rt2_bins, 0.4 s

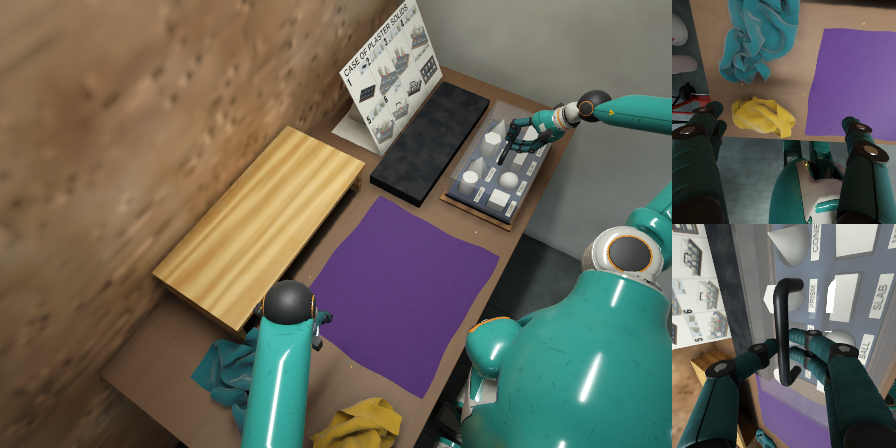R 312 -636 151, 56 1 -83, -83 -2 -56, 8, tips 0 -13 145, 12 12 147, -12 11 147. L 432 170 297, 0 0 -100, 1 -100 0, 126, tips 0 75 145, 12 -74 147, -12 -74 147. Base. Camera 239 311 1121, 30 -41 -86, -84 -54 -4

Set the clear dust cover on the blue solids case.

0 129 128 122 128 128 128 255 128 127 129 128 128 128 128 128 128 128 128 128 128 128 128 0 128 128 128 128 128 128 128 128 128 128 128 128
